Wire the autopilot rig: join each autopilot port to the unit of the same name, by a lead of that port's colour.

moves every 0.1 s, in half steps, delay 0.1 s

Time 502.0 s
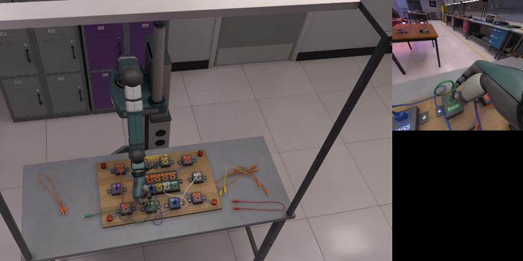C551 R485942494554581476453505412001t513535624i516557625m506545565e458826581

R501504503500500500500
R504508505
R507510509499500497500
R507510509499502497500
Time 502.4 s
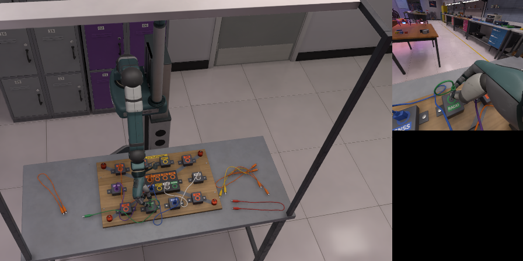C551 R485943494554581477453505412001t513535624i516557625m506545565e458827580

R504510505
R502508501
R500504500500500500500
R499502502
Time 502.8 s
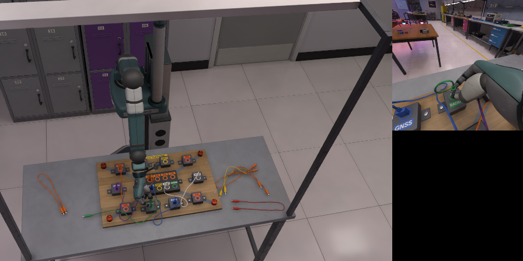C551 R486945495555580476453506412001t513535624i516557625m506545565e459828580

R501502503
R501502503
R497502501
hold
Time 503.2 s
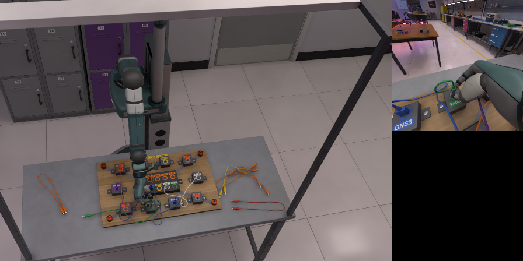C551 R486945495555580476453506412001t513535624i516557625m506545565e459828580

R498500496
R502500497
R504500498t500506498
R503502502
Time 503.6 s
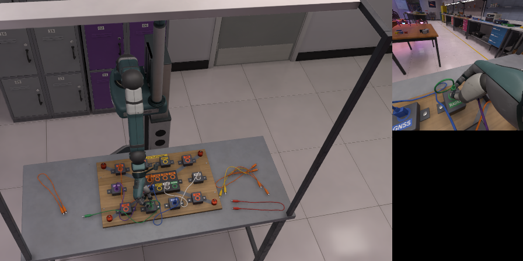C551 R486946495555580476453506412001t514535624i516557625m506545565e459829579

R500502504
hold
R499502502
R498502499
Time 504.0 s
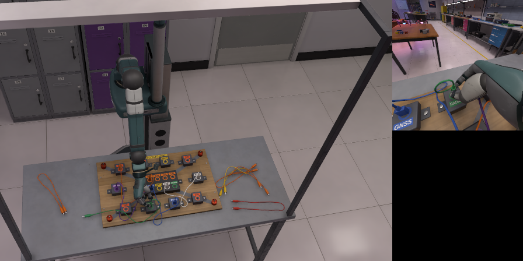C551 R486946495555580476453506412001t513535624i516557625m506545565e459829579

R498504499
hold
R500504500t500506499i501493498
Rt500508498i501492497m500500499
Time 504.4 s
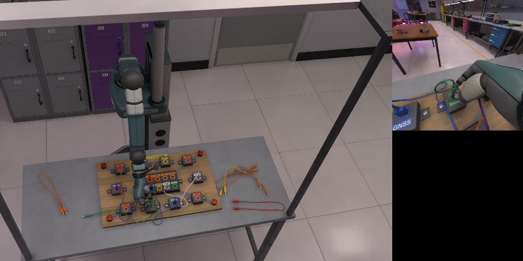C551 R486946495555580476453506412001t513535624i516557625m506545565e459829579

Rt501509498i502491497
Rt501511497i502490496
Rt501514495i502487495
R500504500t501515495i502486495m500500499
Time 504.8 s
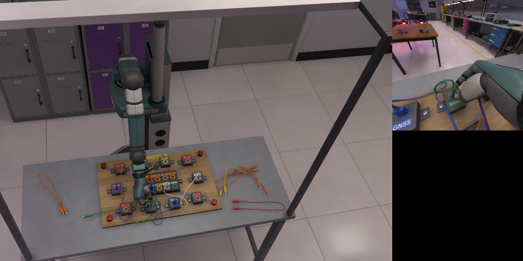C551 R486946495555580476453506412001t514535624i517557625m506545564e459829579

hold
R502506501t501515495i502486494
hold
R500506500
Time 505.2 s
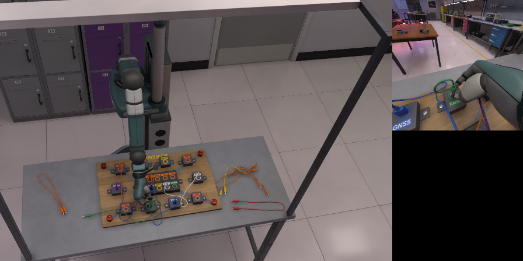C551 R486947495555580476453506412000t514536624i516556625m506545563e459829579

hold
hold
hold
R500504500t502517494i503485494
R501506498i503484494
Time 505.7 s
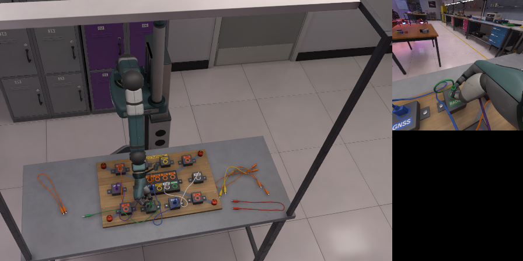C551 R486947495555580476453506412000t513535624i516556625m506545563e459830579

R501508498
hold
R500506500
hold
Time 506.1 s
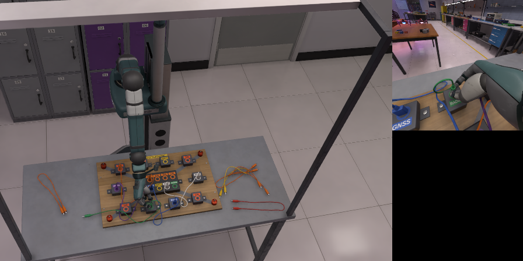C551 R486947495555580476453506412000t514536624i517556625m506545563e459830579

hold
R501508503
R501510503
R501510503
R499512502
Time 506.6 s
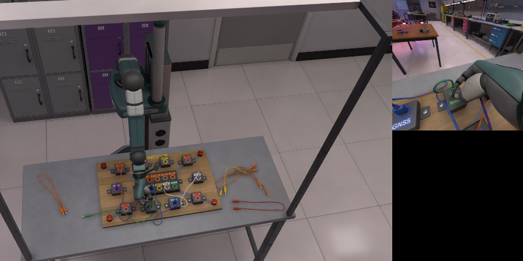C551 R486948495555580476453506412000t514536624i517556625m506545563e459830578

R502514501
R503514502
R502516504
R500516504
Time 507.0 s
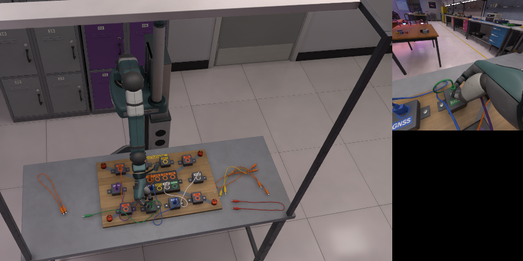C551 R486948495555580475453505412000t514536624i517556625m506545563e459831578

R498516503
hold
hold
hold
R502512501
